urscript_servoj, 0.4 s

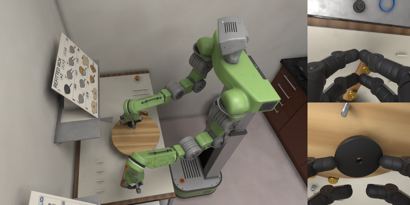R joints -25 3 84 20 39 -144 69, 530 -70 166, 3 -30 -95, 99 13 0, 48, tips 19 -32 131, 18 32 132, -18 16 127, -18 -16 127. L joints 18 4 75 41 61 -146 -133, 562 345 205, 15 1 -99, 98 10 15, 0, tips 18 7 146, 18 -6 146, -18 -6 146, -18 7 146. Torso joints 731. Base. Camera 539 723 1327, -12 -62 -78, -99 16 2
servoj([-0.4292, 0.0550, 1.4585, 0.3450, 0.6865, -2.5128, 1.1961]) # right
rq_move(158) # right
set_thumb([0.019, -0.032, 0.131]) # right
set_index([0.018, 0.032, 0.132]) # right
set_middle([-0.018, 0.016, 0.127]) # right
set_ring([-0.018, -0.016, 0.127]) # right
servoj([0.3137, 0.0650, 1.3152, 0.7204, 1.0598, -2.5521, -2.3184]) # left
rq_move(255) # left
set_thumb([0.018, 0.007, 0.146]) # left
set_index([0.018, -0.006, 0.146]) # left
set_middle([-0.018, -0.006, 0.146]) # left
set_ring([-0.018, 0.007, 0.146]) # left
set_torso([0.731])
set_base([0.000, 0.000, 0.0000])

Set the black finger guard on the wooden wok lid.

servoj([-0.4957, 0.2236, 1.3129, 0.3174, 0.6501, -2.4588, 1.1021]) # right
rq_move(188) # right
set_thumb([0.018, -0.023, 0.128]) # right
set_index([0.018, 0.014, 0.125]) # right
set_middle([-0.018, 0.017, 0.127]) # right
servoj([0.3135, 0.0629, 1.3182, 0.7199, 1.0617, -2.5537, -2.3168]) # left
set_thumb([0.018, 0.004, 0.144]) # left
set_index([0.018, -0.003, 0.144]) # left
set_middle([-0.018, -0.002, 0.145]) # left
set_ring([-0.018, 0.003, 0.144]) # left
set_base([0.000, 0.000, 0.0002])
